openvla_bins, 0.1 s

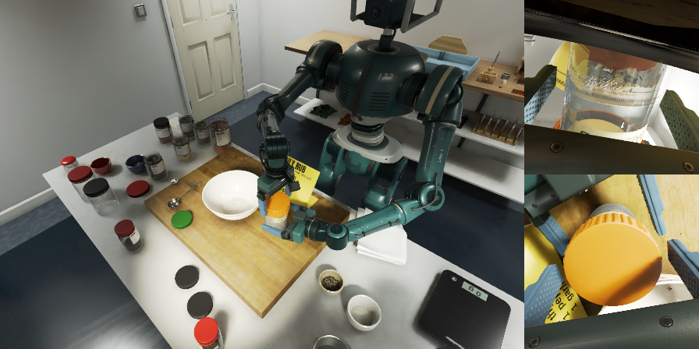R 44 84 873, 4 74 67, -70 50 -51, 104. L 41 134 919, -83 -22 51, -53 58 -62, 102. Base. Camera 809, -4 -74 -67

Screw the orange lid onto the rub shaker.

128 115 121 128 128 128 241 136 130 122 128 128 128 237 128 128 128
